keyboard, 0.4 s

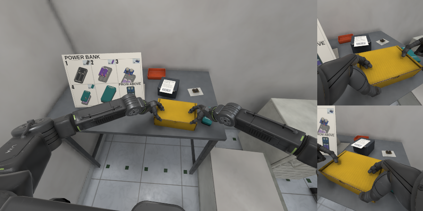R 163 561 388, -60 80 -4, 12 15 98, 61, tips 13 5 104, 20 73 105, 5 83 105, -8 34 55, -18 33 50. L 12 561 406, 57 80 -19, -12 -15 -98, 60, tips 12 -5 104, 20 -73 105, 5 -82 105, -8 -34 55, -18 -33 50. Base. Head 7 50. Camera 1502, 0 77 64, 100 0 0

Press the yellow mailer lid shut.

R> s6 q1 x16 middle 0 -2 0 L> s9 q1 x4 middle 1 1 0
